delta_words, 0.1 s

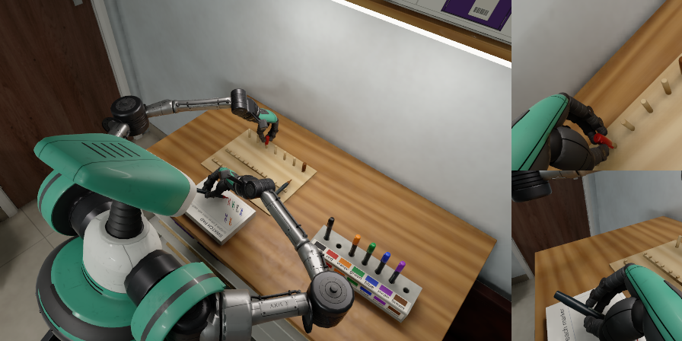R -132 902 711, -68 73 -6, -13 -4 99, 8, tips 15 34 124, 24 57 126, 7 56 125, -10 43 56, -22 42 51. L 52 913 960, -1 100 0, -81 -1 -58, 7, tips 15 -35 124, 24 -59 126, 7 -55 125, -10 -40 62, -21 -39 56. Base. Camera 970, 1 75 66, 100 -2 0

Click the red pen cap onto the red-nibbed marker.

R right 6 up 18 away 4 tipaway 2 cw 1 tipright 3 close 8t502515496i499493497m499493497r500499500l501500500 L up 18 near 1 tipaway 0 close 7t501494498i499506498m500501499r500500497l501499499 B500500500
